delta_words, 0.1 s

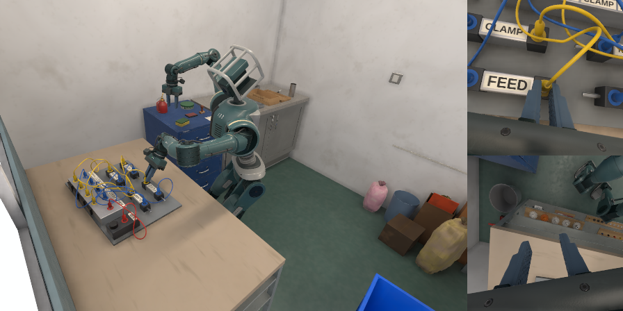R -324 553 1432, -3 100 -1, 94 2 -34, 40. L -357 753 961, -40 83 -39, -69 1 72, 12. Base. Camera 817, 4 52 85, 100 -8 0

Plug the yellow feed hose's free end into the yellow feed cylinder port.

R down 1 L right 0 open 12 B500500500
